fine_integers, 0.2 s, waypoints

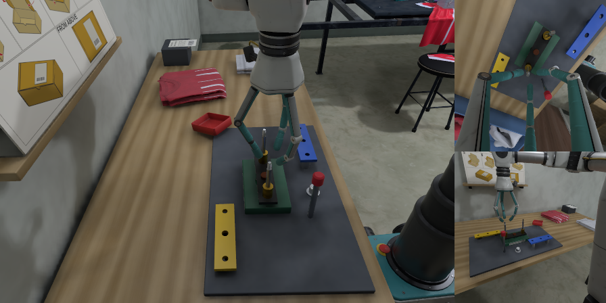R 517 34 163, -1 0 -100, -100 9 1, 34, tips 0 -23 200, 20 11 199, -20 11 200. Camera 625 473 542, -4 -77 -64, -100 8 -4
51681,3376,16273,21170,-23122,-69,3371,0,-2349,19977,2008,1148,19945,-2024,1122,19958

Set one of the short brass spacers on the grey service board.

52069,3772,15861,21247,-23189,-23,3367,0,-2343,19981,2054,1163,19955,-2075,1136,19967
